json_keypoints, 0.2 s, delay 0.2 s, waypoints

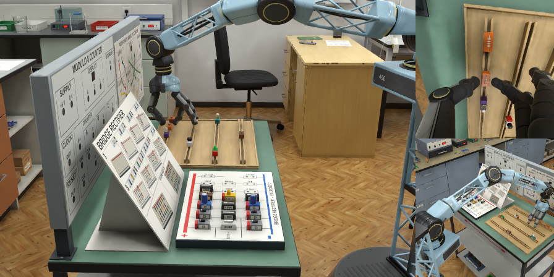R 842 -383 60, -6 3 -100, -96 26 6, 24, tips 0 -23 174, 30 101 173, 0 24 178, -30 101 173. Camera 1096 1321 630, -22 -91 -35, -97 23 -1
{"arm": {"points": [849.0, -386.1, 179.6, 863.2, -388.7, 58.4, 821.0, -377.1, 61.2], "thumb": [0.0, -22.8, 174.1], "index": [30.3, 100.6, 173.3], "middle": [0.0, 24.4, 177.6], "ring": [-30.3, 100.8, 173.2]}}

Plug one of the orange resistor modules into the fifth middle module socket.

{"arm": {"points": [840.2, -382.7, 195.4, 871.5, -391.7, 75.3, 808.1, -373.5, 75.6], "thumb": [0.0, -35.4, 175.7], "index": [30.3, 123.0, 158.4], "middle": [0.0, 33.2, 177.7], "ring": [-30.3, 123.5, 157.7]}}
